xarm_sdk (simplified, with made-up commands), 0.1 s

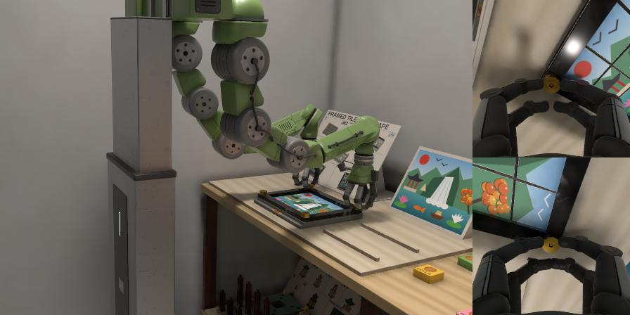R 554 -141 45, 0 0 -100, 95 30 0, 19, tips 18 -17 131, 18 18 130, -18 5 130, -18 -5 129. L 542 139 45, 0 0 -100, -87 -50 0, 21, tips 18 19 131, 18 -18 131, -18 -10 129, -18 11 129. Base. Camera -560 -1414 581, 45 86 -22, 89 -46 3
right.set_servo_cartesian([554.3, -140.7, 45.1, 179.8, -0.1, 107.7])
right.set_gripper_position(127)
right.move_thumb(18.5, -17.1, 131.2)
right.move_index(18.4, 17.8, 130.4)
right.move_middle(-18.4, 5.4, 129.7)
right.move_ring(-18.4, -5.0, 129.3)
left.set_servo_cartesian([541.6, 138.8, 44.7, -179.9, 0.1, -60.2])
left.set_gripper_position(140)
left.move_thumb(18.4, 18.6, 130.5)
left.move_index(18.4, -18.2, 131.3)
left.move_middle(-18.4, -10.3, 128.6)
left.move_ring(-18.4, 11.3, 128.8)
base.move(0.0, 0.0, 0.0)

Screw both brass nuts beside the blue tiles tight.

right.set_servo_cartesian([555.8, -145.6, 44.5, 179.8, 0.0, 107.8])
right.set_gripper_position(26)
right.move_thumb(18.2, -6.4, 125.4)
right.move_index(18.4, 3.6, 122.6)
right.move_middle(-18.4, -6.7, 122.6)
right.move_ring(-18.4, 6.0, 122.2)
left.set_servo_cartesian([538.7, 137.0, 43.9, -180.0, 0.1, -52.0])
left.set_gripper_position(37)
left.move_thumb(18.5, 15.0, 129.3)
left.move_index(18.4, -10.5, 128.5)
left.move_middle(-18.4, -10.2, 128.6)
left.move_ring(-18.4, 11.1, 128.9)
base.move(-0.1, -0.1, 0.0)
